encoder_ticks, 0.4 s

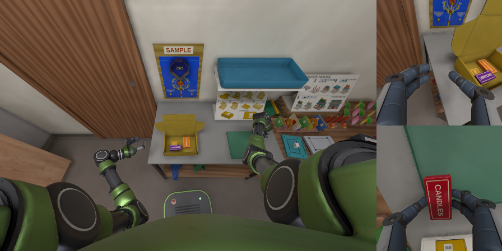R joints 34 28 53 -43 -68 -100, 514 -601 848, -1 -5 -100, 20 98 -5, 41, tips 0 -29 145, 12 29 146, -12 29 147. L joints 37 -5 96 67 -105 15, 502 278 952, 78 -38 -50, -43 -90 0, 36, tips 0 27 145, 12 -26 146, -12 -26 147. Torso joints 733. Base. Head -6 57. Camera 103 -8 1725, 54 -5 -84, -10 -99 0
2432,2363,2653,1561,1271,910,41,0,-29,145,12,29,146,-12,29,147,2465,1987,3140,2810,848,2214,36,0,27,145,12,-26,146,-12,-26,147,733,0,0,2048,1983,2700

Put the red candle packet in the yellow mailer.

2356,2262,2870,1575,1142,882,26,0,-21,143,12,22,145,-12,23,145,2465,1987,3140,2810,847,2214,36,0,27,145,12,-26,146,-12,-27,147,733,0,0,2048,1984,2700
